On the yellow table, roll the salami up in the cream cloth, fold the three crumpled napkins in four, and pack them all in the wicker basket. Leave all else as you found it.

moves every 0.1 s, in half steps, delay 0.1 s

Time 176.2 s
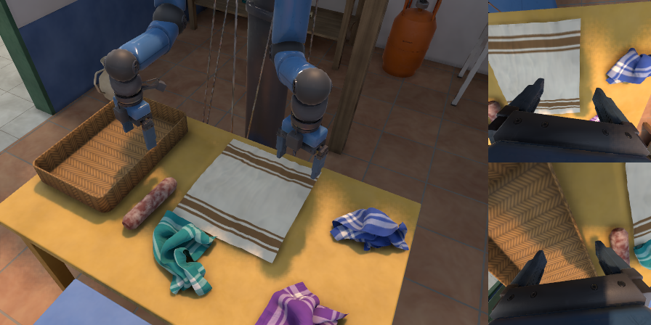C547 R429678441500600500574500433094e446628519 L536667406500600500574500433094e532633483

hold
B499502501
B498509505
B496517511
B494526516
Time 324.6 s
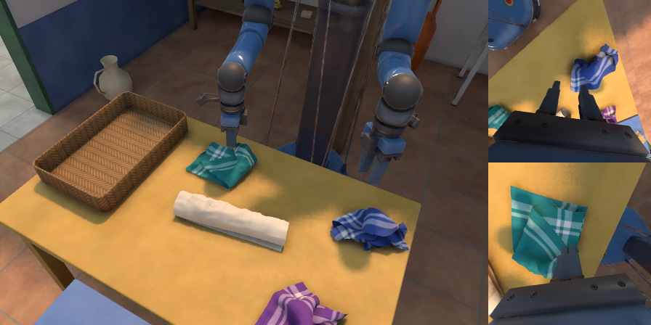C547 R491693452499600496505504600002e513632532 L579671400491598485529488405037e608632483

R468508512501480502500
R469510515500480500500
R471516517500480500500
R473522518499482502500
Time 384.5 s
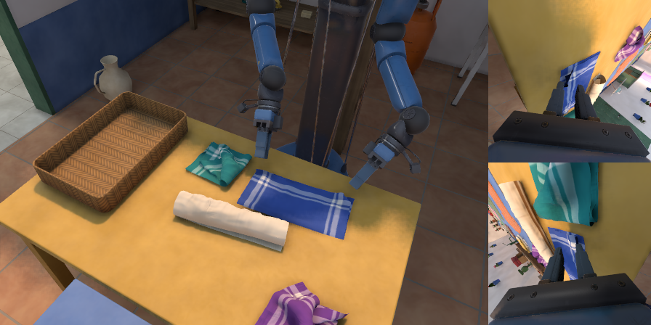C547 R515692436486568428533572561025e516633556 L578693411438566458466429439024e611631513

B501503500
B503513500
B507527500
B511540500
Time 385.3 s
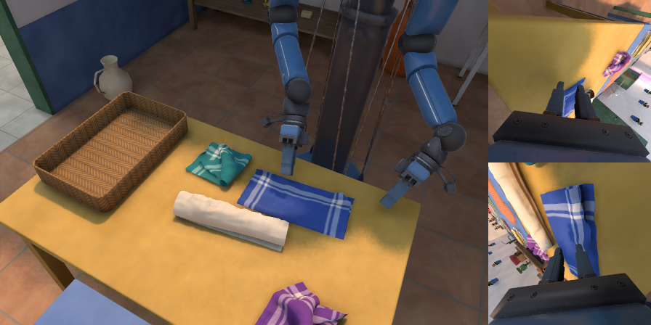C547 R537692415486568428533572561025e538633535 L600694390438566458467429438024e633631492

B513549499
B511539499
B507527500
B504514500
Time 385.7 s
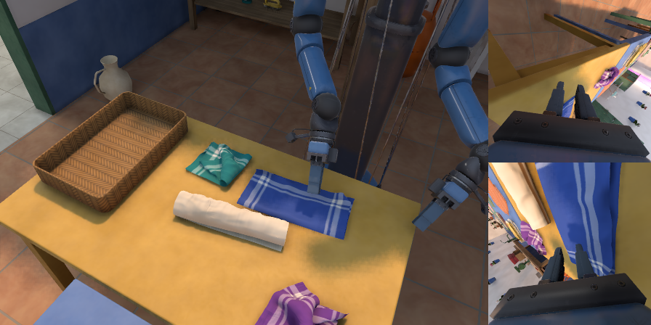C547 R551692402486568428533572561025e552633522 L614694377437566458467429438024e646631478

hold
hold
hold
hold
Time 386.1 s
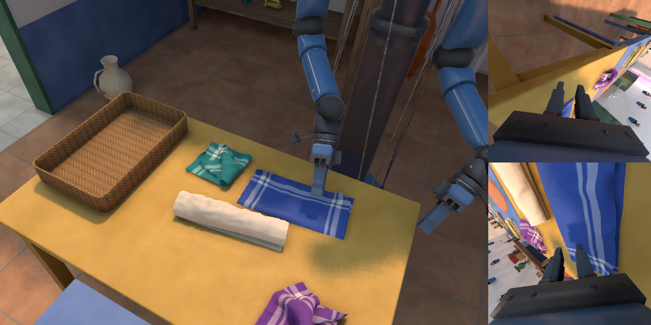C547 R550692402486568428534572561025e552633521 L613693377438566458466429439024e647631478

hold
hold
hold
hold
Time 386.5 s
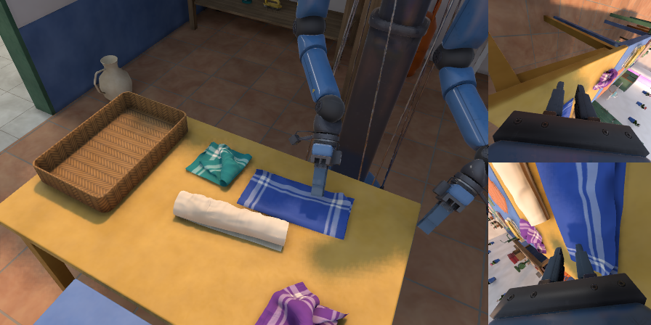C547 R551692401486568428533572561025e552633521 L614694376437566458467429439024e647631478

hold
hold
R497500503502514492503 L487498501500510494503
R496500507504526485505 L475498500500520485504
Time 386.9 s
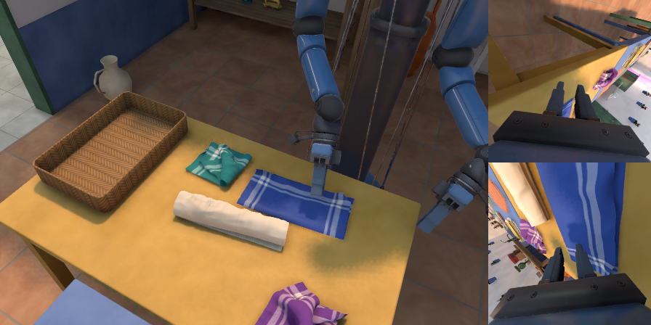C547 R551692402485568429538571560025e552633521 L612693377438567459463429440024e647631477

R496500509507530481500 L466496497498522483500
R493502511507532481503 L459494498498522485506
R491500512505532481500 L455494498498522483500
R492500514505532481503 L453492496498522483500
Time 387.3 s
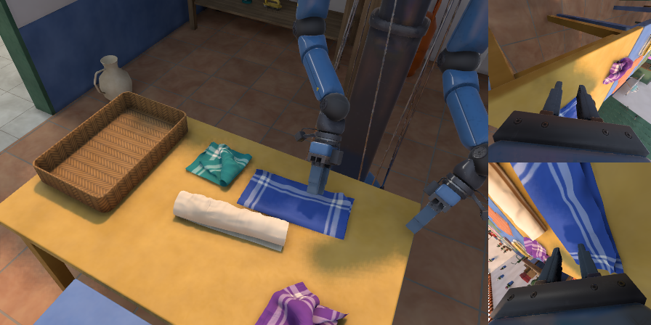C547 R549692404479574436561561551033e552633520 L604692376441574469444435449030e649632472

R492500514507530481500 L450492495500522485500
R492500514507530481500 L447492496500522485505
R492500514507532481500 L443492495500524484500
R492500514507532481505 L441492497500524484500
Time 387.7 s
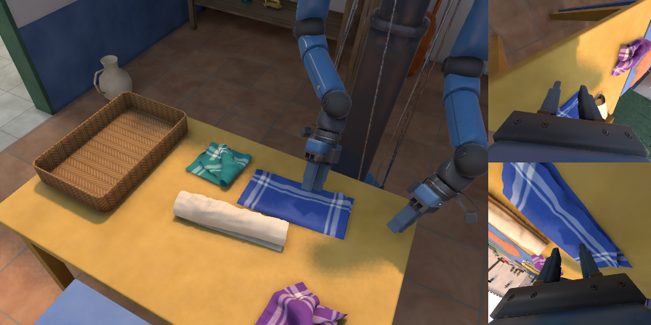C547 R548692408476580446580548536036e552633518 L592691375446581479429442460035e649633463

R492500514507530483500 L440492499498522483500
R493500517505530483500 L440492501498522485504
R494500515505530481500 L439492503500522485500
R493500513507532481505 L441492503500522484500
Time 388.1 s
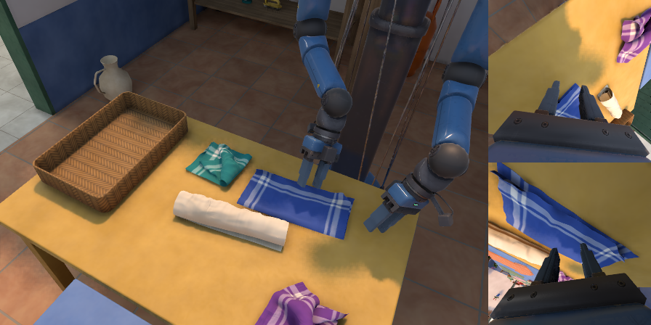C547 R546692411476586455592535518041e553633517 L578689375454588486416452474039e644633453

R493500511507532481500 L443494506498522483500
R496500509505530481500 L444496510498522485504
R496500507505528483500 L445498514500524484500
R496500507506526485503 L443500518500524484503
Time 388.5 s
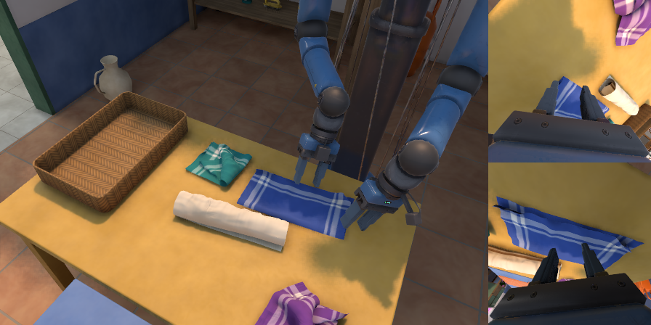C547 R545692413479591464598521496046e553633514 L565688377464593493408463490043e636631444

R496502507506524485500 L438502523498526483500
R497502505504522486500 L433506528497528481503
R497502503503520488500 L425508532499528479500
R498502501503518488504 L423508533499528479500
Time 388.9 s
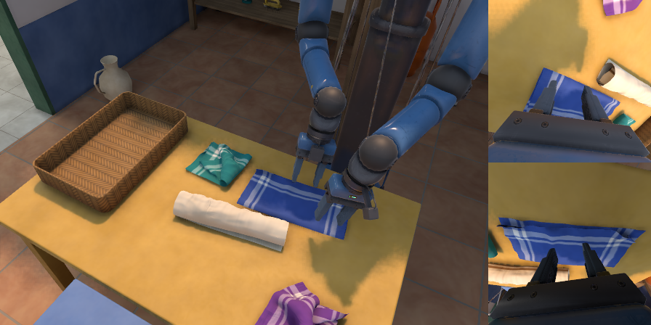C547 R544693414483594471597511480049e553633511 L550690383477597498403477510049e623627438

R498504501505518489500 L425510534499528481500
R498506501505518489500 L432514532499526481505
R499506502503520488500 L448514525499526481500
R499508502503518488500 L462514519499526481500
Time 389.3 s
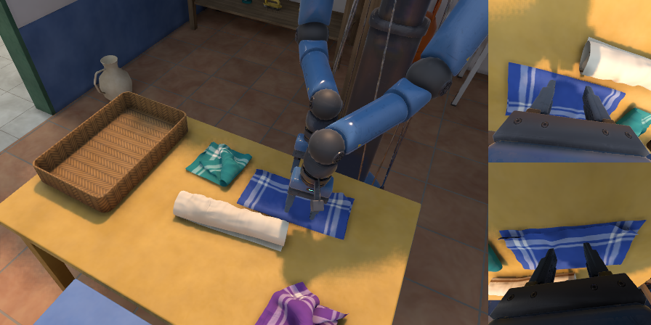C547 R544694414488596476594503466053e553633509 L536693390492600500405493531054e606618432

R499512502502512492500 L481520509498520485500
R499518502501508496503 L495524505498512491500
R502526501501504498500 L501526502
R502528499 L500524500
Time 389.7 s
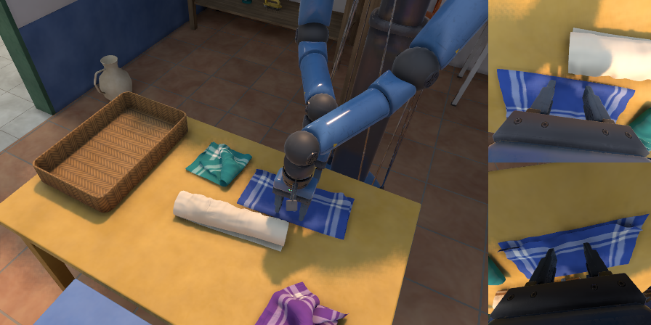C547 R543698415490597478591500459054e553633507 L533698391500600500409500540054e597612430

R502516501 L501516498
hold
R500500500
hold
hold
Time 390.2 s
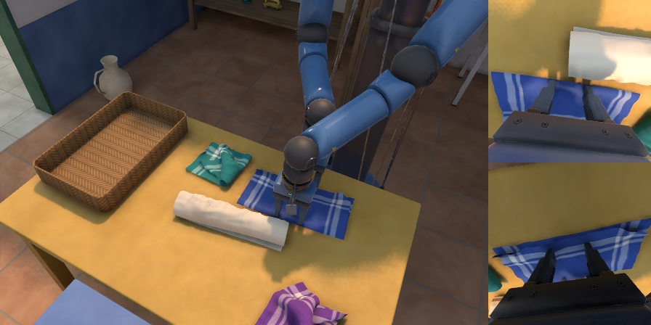C547 R544701415490597478591500459056e553633507 L533700391500600500408500540054e596611429

hold
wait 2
R500502500 L499504502
R500504500 L499506502
R500504500 L500506500
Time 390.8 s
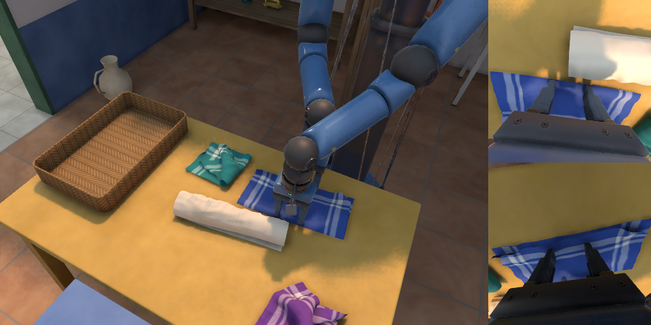C547 R544701415490597478591500459056e553633507 L533701391500600500408500540054e596610429

R498504499 L500506500
L500506500
R500502500 L500506500
R501504498 L502508501
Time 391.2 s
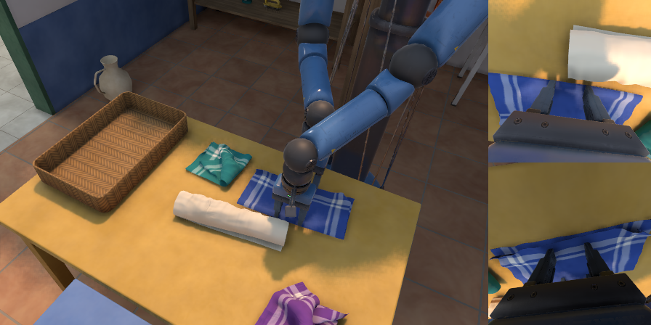C547 R543702414490597478591500459056e553633507 L533703391500600500408500540054e595609428

R501506498 L502508501
R500504500 L500506500
R500504500500500500490 L500506500500500500492
R500506500500500500490 L500508500
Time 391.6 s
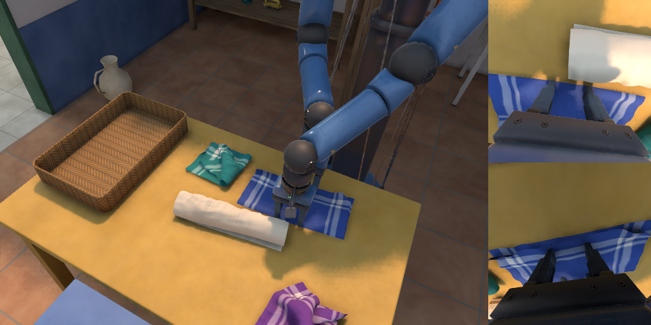C547 R543702414490597478591500459056e553633506 L533703391500600500408500540054e594608428

R498506499501500498490
hold
L500506500
R500508500
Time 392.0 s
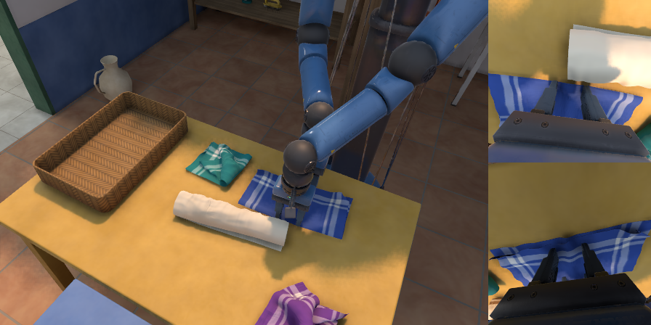C547 R543702414490597478591500459046e553633506 L533703391500600500408500540046e593608427

R500508500500500500493 L502508501500500500493
R500506500
hold
R500508500500500500504
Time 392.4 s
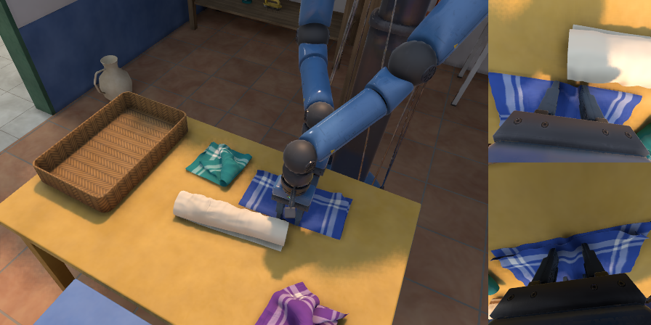C547 R543702414490597478591500459046e553633506 L533703391500600500408500540039e593608427

hold
hold
R500506500501500498493 L502508501500500500493
hold
hold
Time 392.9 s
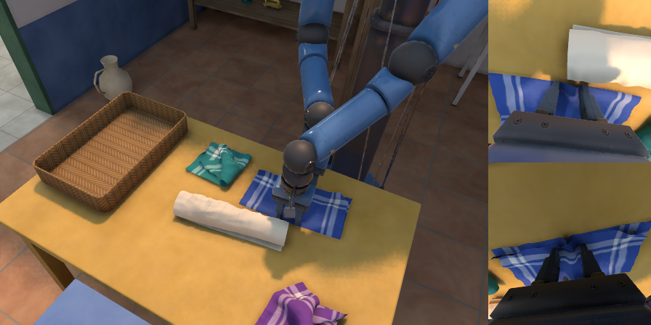C547 R543702414490597477591500459040e553633506 L533703391500600500408500540039e593608427

R499508502 L504506501500500500504
L504508501
hold
R500508500502500501493 L504508501501500498492
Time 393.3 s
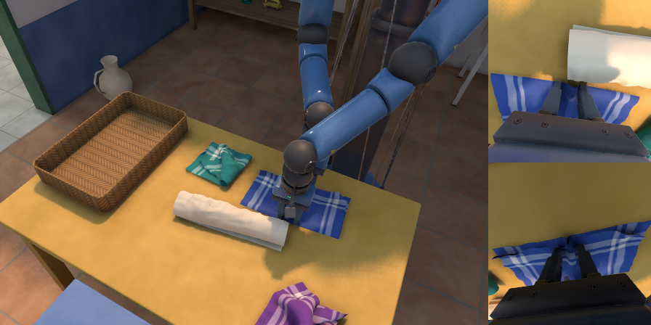C547 R543702414490597477591500459032e553633506 L533703391500600499408500540033e594608428

hold
R499506502 L502508501
hold
L504508501500500500500
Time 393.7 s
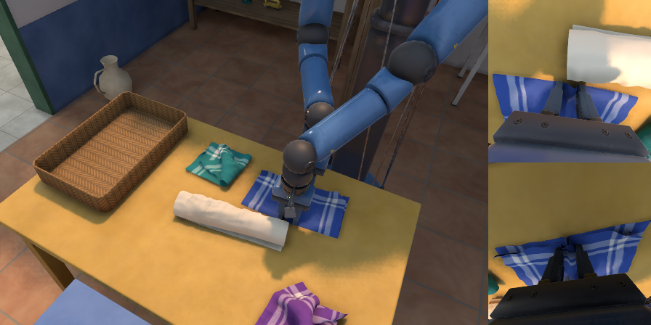C547 R543702414490597478591500459026e553633506 L532703391500600500408500540025e593607427

hold
R499508502500500500493 L504508501500500500493
hold
R499506502 L504510501
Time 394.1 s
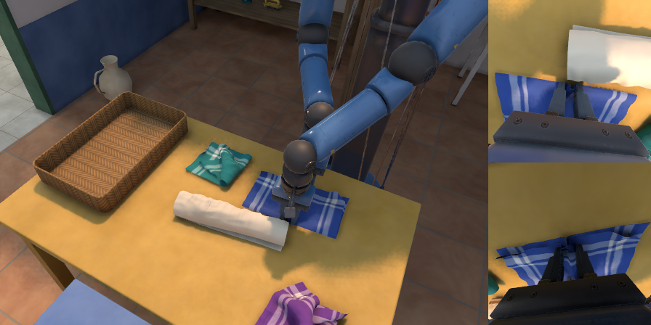C547 R543702414490597478591500459024e553633506 L533703391500600500408500540019e594608428

hold
R498506499501500498490 L504510501501500498491
R500508500501500498490 L504510501500500500491
R500508500500500500495 L502508501500500500494
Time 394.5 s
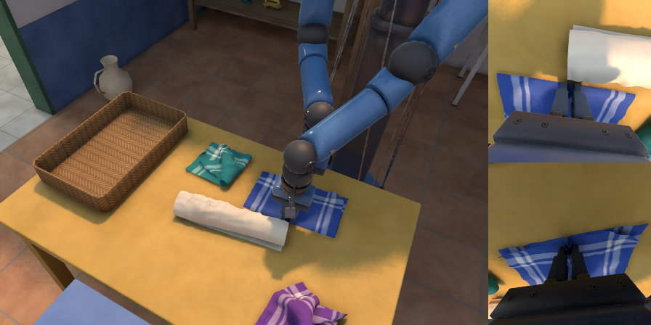C547 R543702414491597478591500459010e553633506 L533703391500600500408500540011e593608427

R500508500500500500495 L504508501500500500494
R500508500502500501495
L502510501
R499506502
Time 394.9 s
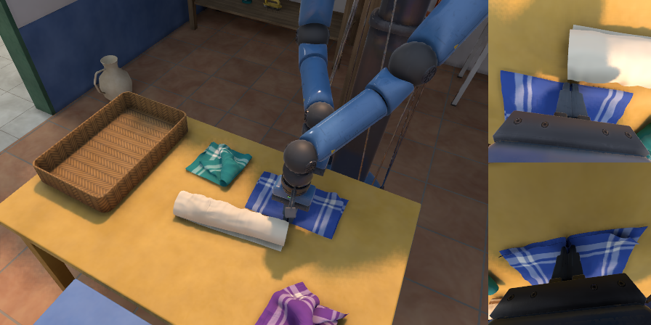C547 R543702414490597478591500459003e553633505 L533703391499600499408500540003e594608428

L502508501
hold
R498508501
hold
L502506501
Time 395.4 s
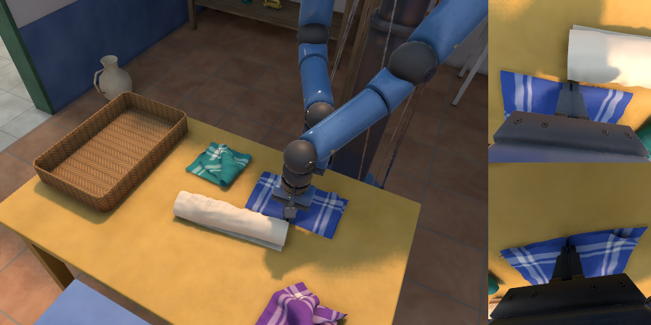C547 R543702414490597478591500460003e553633506 L533703391500600499408500540003e594608427

hold
L502508501
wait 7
L502510501
hold
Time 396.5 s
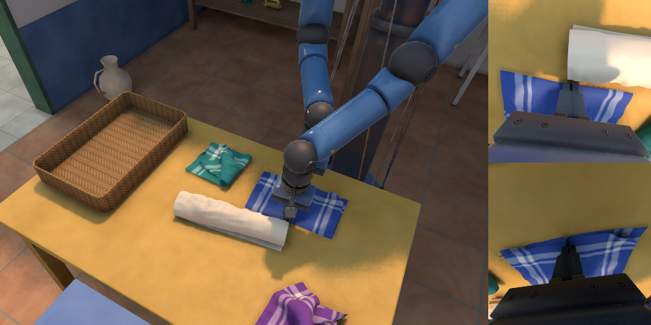C547 R543702414490597478591500460003e553633506 L533703391500600499408500540003e593608427

L502508501
hold
hold
hold
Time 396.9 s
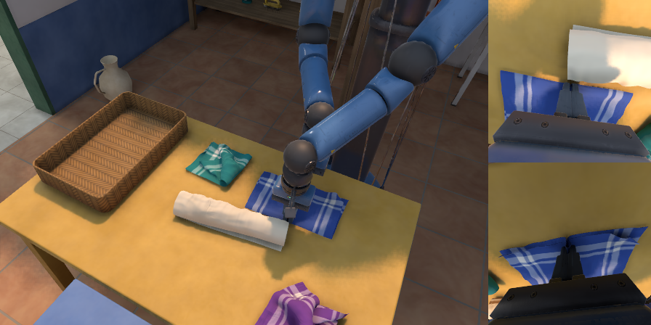C547 R543702414490597478591500459003e553633506 L533703391500600499409500540003e594608428

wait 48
R498508499500500500497 L502508501500500500497
hold
hold
hold
hold
hold
hold
R498496501501502498500 L502494501502502499500
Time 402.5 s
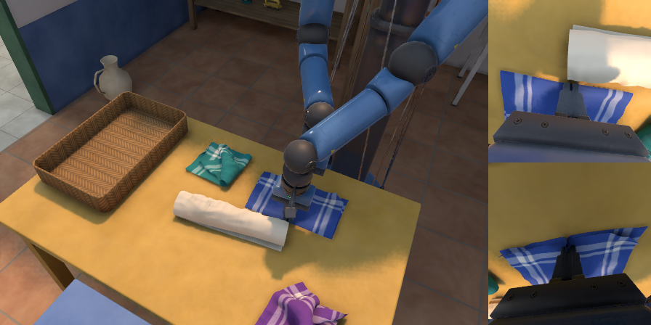C547 R543702414490597477591500459003e553633506 L533703391499600499409500540003e594608428

R497482503 L501478502
R498468501502502501500 L498462501500502500500
R499458502 L499454504500504500500
R499452504500502500500 L499450504
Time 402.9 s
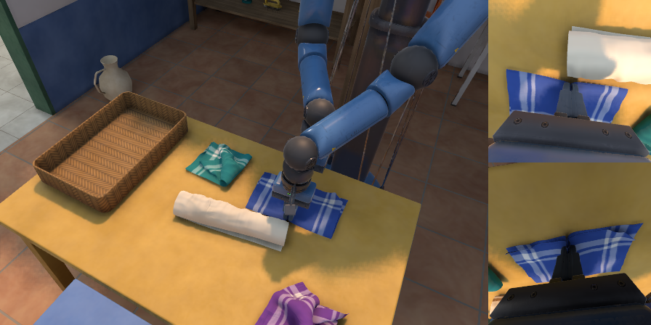C547 R543697414490597478591500458003e553633507 L532698391500600500409500542003e598613430

R497454505500504500500 L497452503501502498500
R492456506 L490454506501502498500
R490456508500502500500 L486456507
R483456510500502500500 L482456512502502501500
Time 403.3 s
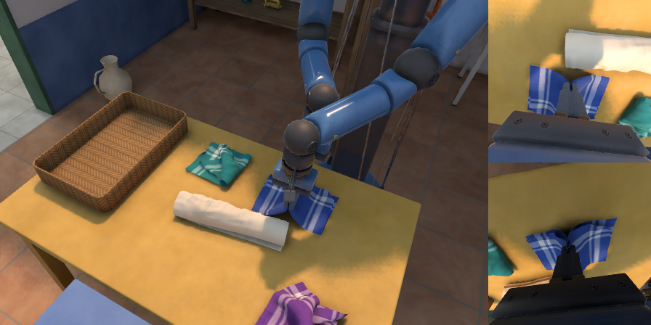C547 R542687415490597478590500456003e553633508 L531687392501600500410500544003e599614432

R477454515 L477454517
R475456518500502500500 L472456520500502500500
R472460520 L470460521
R470468519502504501500 L468466518500502500500
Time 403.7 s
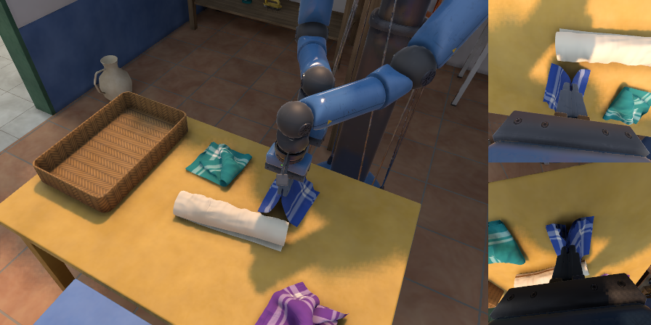C547 R537677419490597478589499455003e553633510 L526677396500600501411500545003e595612433

R472474520 L470472521500504500500
R470478519500502500500 L468478520
R468480520500502500500 L468480520500502500500
R467482522 L467482522
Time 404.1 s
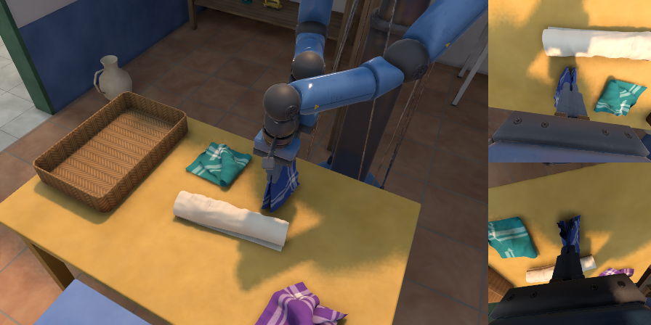C547 R530671423490597479589499454003e553633512 L519671400500600501411500546003e590608434

R468486520499502502500 L465484524500502500500
R470490521 L465488522
R470494521500502500500 L470494519
R468496518 L470496519
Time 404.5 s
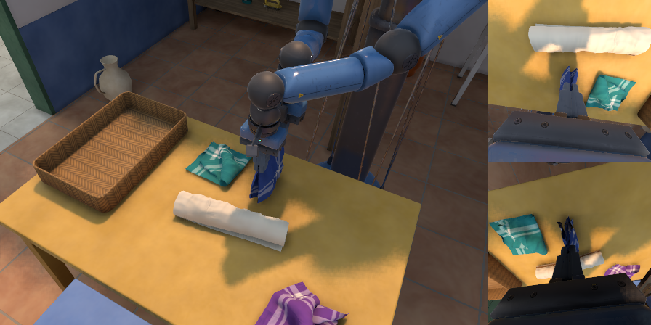C547 R523668428489597479588500453003e554633513 L511668405501600500412500547003e584602435

R471496517 L468496518499502502500
R473498518 L471496517
R473498518 L475498518
R477498515 L477498515
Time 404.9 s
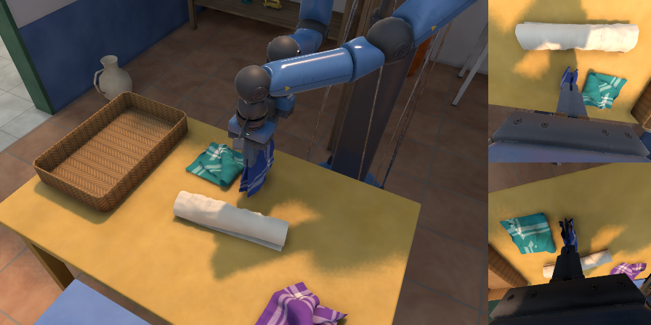C547 R516668432489597479588499452003e554633514 L504668409500600500412500548003e578596436

R483498510 L483498510
R491500504
R498500501 L498498501
hold
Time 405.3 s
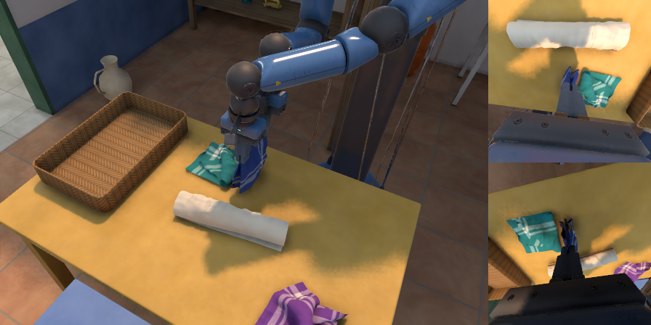C547 R513668434489597479588500452003e554633514 L501667411500600500412500548003e576593436

hold
hold
hold
hold
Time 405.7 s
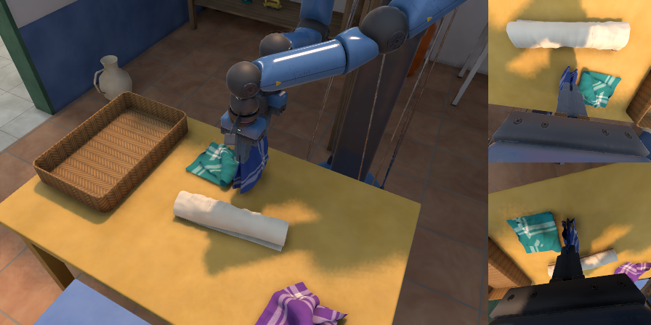C547 R513668434489597479588500452003e554633514 L501667411500600500412500548003e576593436

hold
hold
hold
hold
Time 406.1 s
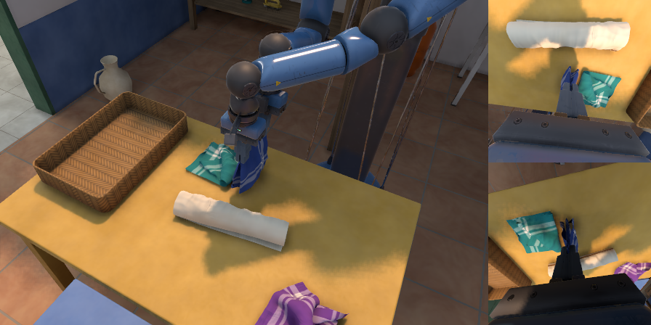C547 R513668434489597479588500452003e554633514 L501667411500600500412500548003e576593436

hold
hold
hold
hold
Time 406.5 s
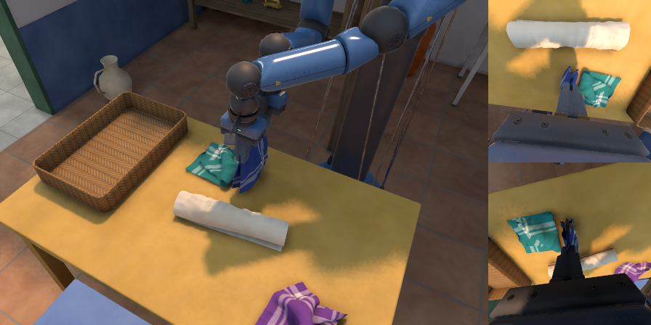C547 R513668434489597479588500452003e554633514 L501667411500600500412500548003e576593436

hold
R502512499 L502514501
R505526497 L502528499
R509528496499500502500 L505530497501500502500
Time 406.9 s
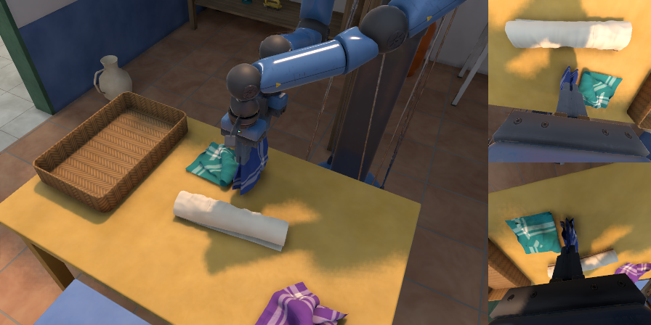C547 R514671433489597479588500452003e555633515 L502671411500600500412500548003e575591435

R512522493501500504500 L510522494503500505500
R521516489 L520518489502500507500
R529512485501500502500 L529514483504500507500
R534512482501500504500 L536514483506500508500
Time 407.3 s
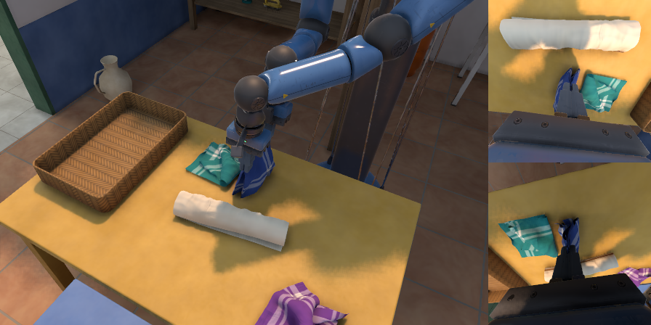C547 R518675431487597480588502452003e555633516 L506675409496600503412495548003e581599435

R534514482501500504500 L536514483506500510500
R531518483503500505500 L534518482505500512500
R529522483505500505500 L529522483505500512500
R529526483504500507500 L529528485507500512500
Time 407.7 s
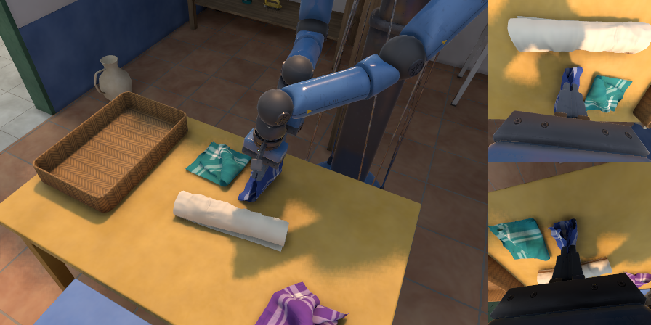C547 R525679427482597482588507452003e554633514 L513679405487599507413486547003e592610434

R531528485502500507500 L529530485507500512500
R529530485502500507500 L529530485507500514500
R526528486504500507500 L527528484507500512500
R526528486505500505500 L526530486506500510500
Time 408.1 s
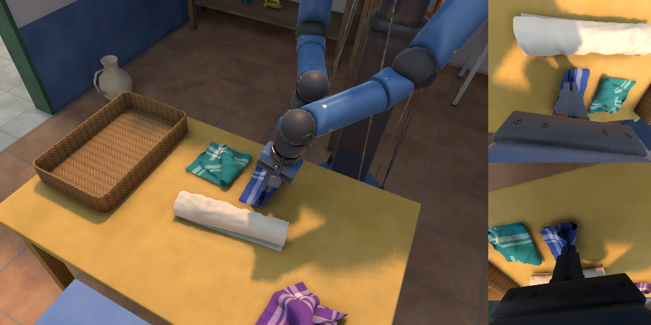C547 R531686424477596485587514453003e553633512 L519686401478597512415475546003e601616433

R524532486505500505500 L526532488506500510500
R521532489504500507500 L522530487505500512500
R521528489502500507500 L520530489506500510500
R517526492503500505500 L517528492504500507500
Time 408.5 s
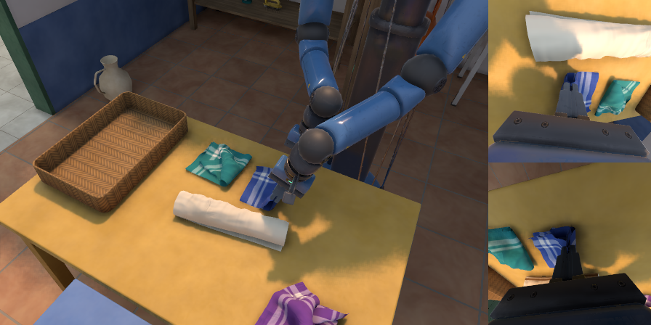C547 R536692421472595488586520453003e553633508 L524693399471594517417466545003e606618432

R514526493503500505500 L516526494504500507500
R512524493 L514524493504500507500
R512524495501500502500 L510522494502498507500
R509520496501500502500 L507520496502500507500
